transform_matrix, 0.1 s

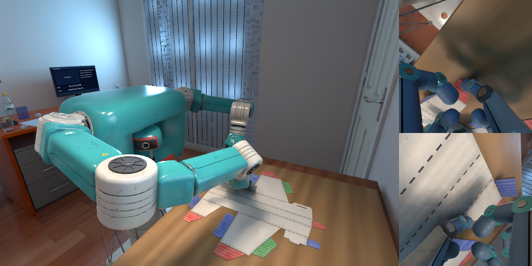R 415 48 817, -29 56 -77, 8 82 57, 2, tips 0 4 121, 19 0 91, 0 19 91, -19 0 91. L 365 147 822, -2 -30 -95, 3 95 -30, 8, tips 0 2 124, 19 0 91, 0 -19 91, -19 0 91. Base. Camera 615 -522 1220, -48 81 -34, 87 50 -3
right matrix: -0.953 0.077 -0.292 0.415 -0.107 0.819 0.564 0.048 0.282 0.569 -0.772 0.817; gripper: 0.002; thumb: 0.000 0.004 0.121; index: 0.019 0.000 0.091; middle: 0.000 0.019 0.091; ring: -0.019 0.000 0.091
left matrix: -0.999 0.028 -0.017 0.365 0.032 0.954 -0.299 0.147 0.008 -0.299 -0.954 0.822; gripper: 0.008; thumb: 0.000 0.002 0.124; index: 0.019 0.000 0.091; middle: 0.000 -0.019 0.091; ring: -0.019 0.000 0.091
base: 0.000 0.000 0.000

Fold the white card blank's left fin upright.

right matrix: -0.953 0.080 -0.293 0.415 -0.102 0.823 0.558 0.048 0.286 0.562 -0.776 0.810; gripper: 0.020; thumb: 0.000 -0.015 0.129; index: 0.020 0.000 0.091; middle: 0.000 0.020 0.091; ring: -0.020 0.000 0.091
left matrix: -0.999 0.025 -0.025 0.365 0.034 0.907 -0.421 0.145 0.012 -0.421 -0.907 0.828; gripper: 0.000; thumb: 0.000 -0.005 0.120
